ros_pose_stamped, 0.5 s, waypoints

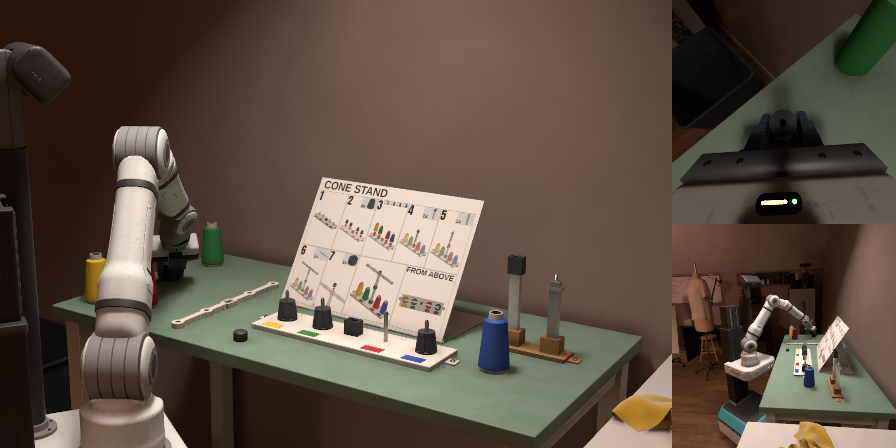R 316 632 20, 7 64 -76, 99 -12 -1, 39. Base. Camera -238 -1540 655, 41 89 -23, 91 -42 1
pose: {position: {x: 0.3162, y: 0.6315, z: 0.0196}, orientation: {x: -0.703, y: -0.623, z: -0.255, w: 0.230}}
gripper: {position: 0.0393}
base: {forward: 0.0000, left: 0.0000, turn_left: 0.000}

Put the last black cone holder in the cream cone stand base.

pose: {position: {x: 0.3246, y: 0.6118, z: 0.0442}, orientation: {x: -0.704, y: -0.619, z: -0.259, w: 0.231}}
gripper: {position: 0.0293}
base: {forward: -0.0003, left: 0.0000, turn_left: 0.000}
